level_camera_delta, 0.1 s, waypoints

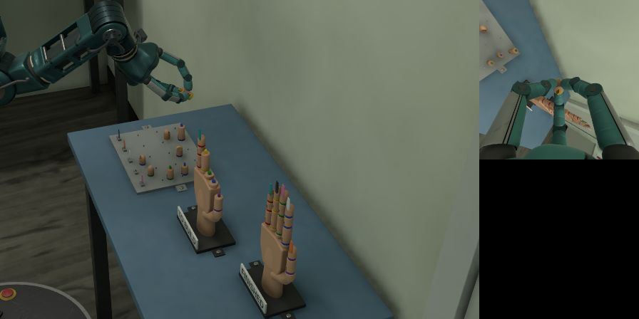R -82 814 1381, 77 62 13, 57 -58 -58, 9, tips 0 -13 151, 10 6 152, -12 7 152. Base. Camera 1088, 3 58 81, 100 -5 0

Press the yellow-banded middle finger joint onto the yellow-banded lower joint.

R513489471530536514522t500529480i464480467m536480468 B500500500
